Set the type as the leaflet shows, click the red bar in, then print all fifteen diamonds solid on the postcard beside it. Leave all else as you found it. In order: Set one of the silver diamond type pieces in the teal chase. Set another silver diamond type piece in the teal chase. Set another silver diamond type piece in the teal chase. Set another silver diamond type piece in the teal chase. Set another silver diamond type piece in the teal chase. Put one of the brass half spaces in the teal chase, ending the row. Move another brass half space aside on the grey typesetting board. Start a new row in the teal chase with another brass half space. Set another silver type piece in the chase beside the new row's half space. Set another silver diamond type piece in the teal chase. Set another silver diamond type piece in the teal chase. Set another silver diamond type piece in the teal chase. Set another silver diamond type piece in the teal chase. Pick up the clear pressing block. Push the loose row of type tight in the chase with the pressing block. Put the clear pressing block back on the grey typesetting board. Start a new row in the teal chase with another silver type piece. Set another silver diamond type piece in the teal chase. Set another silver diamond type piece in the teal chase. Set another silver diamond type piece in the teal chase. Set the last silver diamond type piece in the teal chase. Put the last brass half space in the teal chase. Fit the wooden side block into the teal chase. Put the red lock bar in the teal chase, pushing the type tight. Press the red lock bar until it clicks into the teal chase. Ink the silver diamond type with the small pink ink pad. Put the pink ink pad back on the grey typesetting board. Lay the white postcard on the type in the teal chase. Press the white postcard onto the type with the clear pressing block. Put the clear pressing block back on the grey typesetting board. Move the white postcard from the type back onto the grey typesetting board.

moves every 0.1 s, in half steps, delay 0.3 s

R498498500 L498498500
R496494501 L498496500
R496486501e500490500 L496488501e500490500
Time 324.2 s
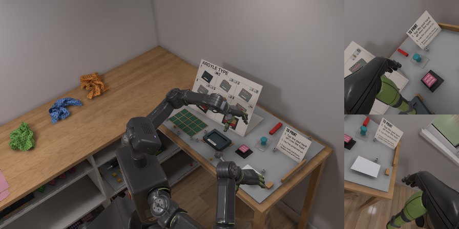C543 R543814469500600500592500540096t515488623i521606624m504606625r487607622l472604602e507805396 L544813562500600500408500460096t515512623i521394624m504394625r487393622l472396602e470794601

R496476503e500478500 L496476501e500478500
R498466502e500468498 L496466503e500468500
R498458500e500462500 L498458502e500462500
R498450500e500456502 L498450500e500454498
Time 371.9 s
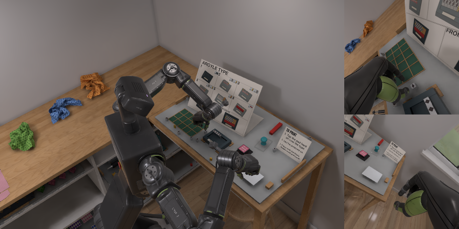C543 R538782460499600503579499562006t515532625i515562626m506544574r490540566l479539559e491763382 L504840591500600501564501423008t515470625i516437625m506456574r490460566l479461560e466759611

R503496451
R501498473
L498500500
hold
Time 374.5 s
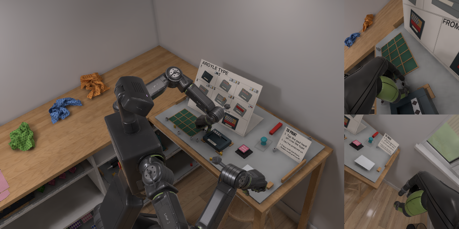C543 R540778441500600500579500561006t515532625i515562626m506544574r490540566l479539559e479770378 L506848592500600501567500426008t515470625i516437625m506456574r490460566l479461560e469765609

Lt500494500i500505500
Lt500494500i501508500
L498498500t501497499i501505499
Lt501493497i502509497m500500498r500499498l500499498
Lt501492497i502509496m500500497r500500497l501500497
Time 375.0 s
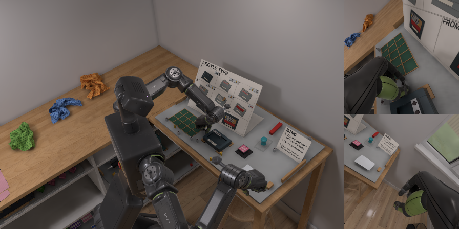C543 R540778441500600500579500561006t515532625i515562626m506544574r490540566l479539559e479770378 L506848592500600501567500426002t515465625i516440626m506456574r490460566l479461560e469765609

Lt501490497i501507496m500500497r500500497l501500497
Lt501492498m500500497r500500497l501500497
Lm500500497r500500497
hold
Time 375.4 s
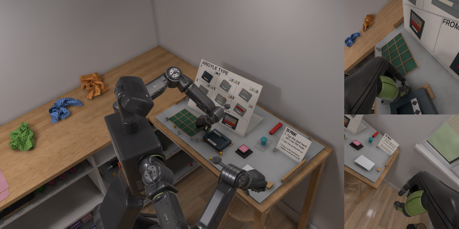C543 R540778441500600500579500561006t515532625i515562626m506544574r490540566l479539559e479770378 L506848592500600501567500426001t515465625i516442626m506456572r490460563l479461557e469765609

L496494501m500500497r500500497l500500498
L498476500500502500500
L500458498500508500500m500500497r500499498l500499498
L507454493500524500500
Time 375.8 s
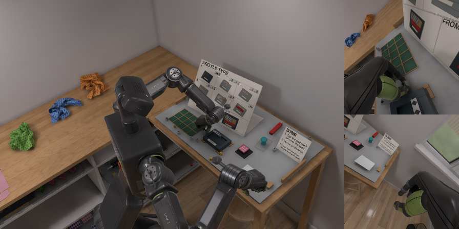C543 R540778441500600500579500561006t515532625i515562626m506544574r490540566l479539559e479770378 L506848592500600501567500426001t515465625i516442626m506456569r490460560l479461555e469765609

L512460488500542500500
L517464483500556500500m500499498r499499499l500499499
L521466480500562500500
L524468475500562500500
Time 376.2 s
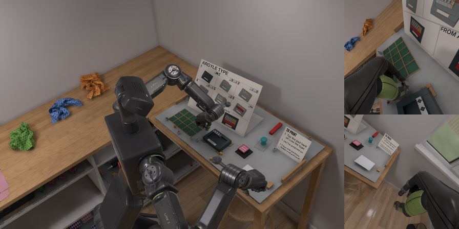C543 R540778441500600500579500561006t515532625i515562626m506544574r490540566l479539559e479770378 L508840591500600501558501418001t515465625i516442626m506456566r491459558l479460553e468759610

L526472475500562498500
L526476475500564498500
L526482473500564500500
L528488473500562500500e497478496
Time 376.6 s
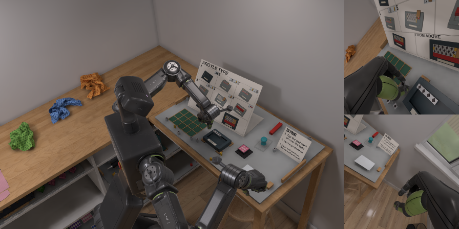C543 R540778441500600500579500561006t515532625i515562626m506544574r490540566l479539559e479770378 L512834587500600501522501402001t515465625i516442626m506455564r490459557l478459552e468755609

L530494472500562498500
L528500473500562498500
L524508475498558498500
L519514480498552498500
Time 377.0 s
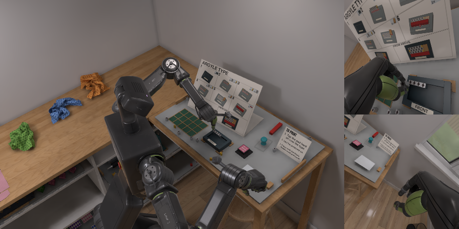C543 R540779441500600500579500561006t515532625i515562626m506544574r490540566l479539559e479770378 L519831580500600501469501405001t515465625i516442626m506455564r490459557l478459552e467749609

L514518485500544498500
L510518488500534498500
L507516493500524500500
L502508498500514500500
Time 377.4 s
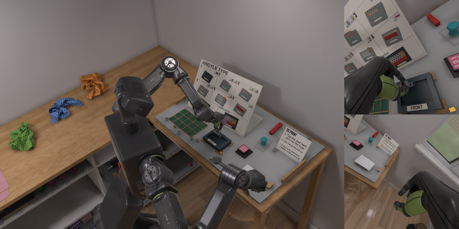C543 R540778441500600500579500561006t515532625i515562626m506544574r490540566l479539559e479770378 L525833575501600500436500423001t515465625i516442626m506455564r490459557l478459552e465749610

hold
L498498500
hold
L498500500
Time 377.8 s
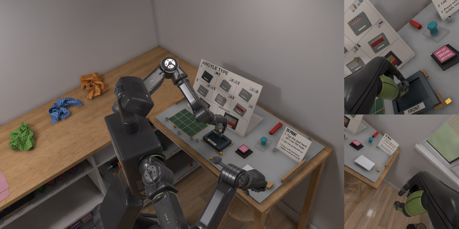C543 R540778441500600500579500561006t515532625i515562626m506544574r490540566l479539559e479770378 L526836573500600500422501437001t515465625i516442626m506455564r490459557l478459552e465751611

L502508500498494498500
L504520499500490500500
L502526500500494500500
L500526502
L501518506
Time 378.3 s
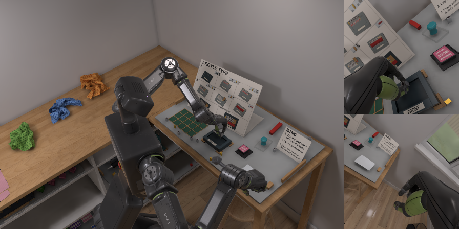C543 R540778441500600500579500561006t515532625i515562626m506544574r490540566l479539559e479770378 L527838573501600500424501435001t515465625i516442626m506455564r490459557l478459552e466753610

L501512508
L498504509
L495500507
L497498505
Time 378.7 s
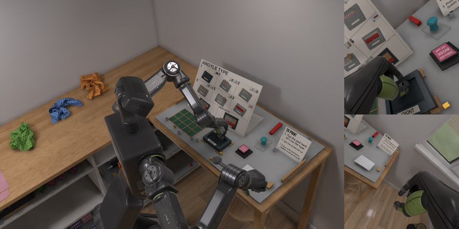C543 R540778441500600500579500561006t515532625i515562626m506544574r490540566l479539559e479770378 L528843574501600500425501434001t515465625i516442626m506455564r490459557l478459552e467756610

L498500502t501494498i501505499r500499500
Lt500498499i500502499r500499500
Lt500501500i500499500r500501500
Lt500503500i499497500r500501500
